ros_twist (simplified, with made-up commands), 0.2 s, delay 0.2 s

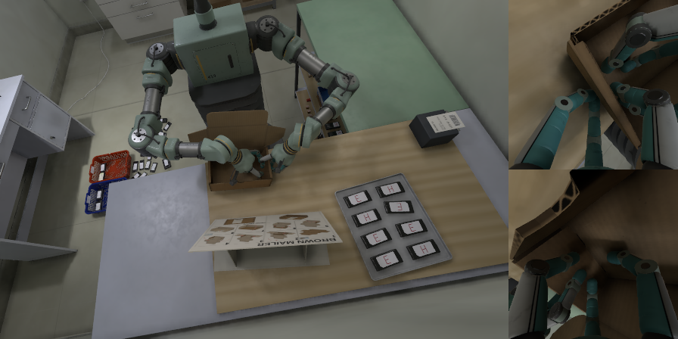R 488 60 892, -4 41 -91, -91 -38 -13, 49, tips 0 -32 147, 28 16 147, -29 15 147. L 490 118 881, -4 -52 -85, -6 -85 53, 14, tips 0 36 144, 4 0 146, -5 0 147. Base. Camera 926 89 1785, -44 -4 -90, 17 98 -13

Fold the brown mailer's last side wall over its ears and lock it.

right_twist: {linear: {x: -0.009, y: -0.126, z: -0.003}, angular: {x: -0.54, y: -0.08, z: 0.02}}
right_gripper: {position: 0.055}
right_thumb: {thumb_x: 0.000, thumb_y: 0.033, thumb_z: -0.009}
right_index: {index_x: -0.015, index_y: -0.006, index_z: -0.005}
right_middle: {middle_x: 0.005, middle_y: 0.006, middle_z: -0.004}
left_twist: {linear: {x: -0.002, y: -0.003, z: 0.004}, angular: {x: 0.33, y: -0.01, z: 0.00}}
left_gripper: {position: 0.030}
left_thumb: {thumb_x: 0.000, thumb_y: 0.006, thumb_z: 0.002}
left_index: {index_x: 0.008, index_y: -0.009, index_z: 0.012}
left_middle: {middle_x: -0.008, middle_y: -0.004, middle_z: 0.012}
cmd_vel: {linear: {x: 0.000, y: 0.000}, angular: {z: 0.00}}
